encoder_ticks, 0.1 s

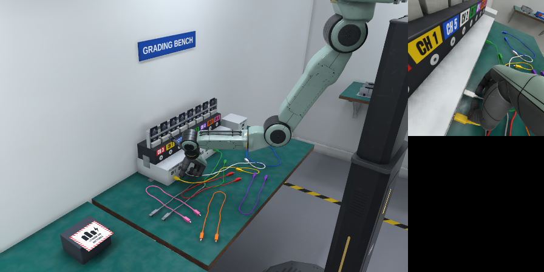R joints -34 20 66 -26 -88 131, 584 224 20, 25 26 -93, 3 -97 -26, 8, tips 22 37 129, 23 76 131, 8 52 89, -13 48 80. Torso joints 779. Base. Camera -300 1133 860, 58 -68 -45, -75 -66 2
1663,2274,2796,1756,1051,3533,8,22,37,129,23,76,131,8,52,89,-13,48,80,779,0,0,2048

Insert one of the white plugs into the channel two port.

1661,2263,2820,1756,1038,3529,8,22,37,129,23,76,131,8,53,90,-13,48,80,779,0,0,2048
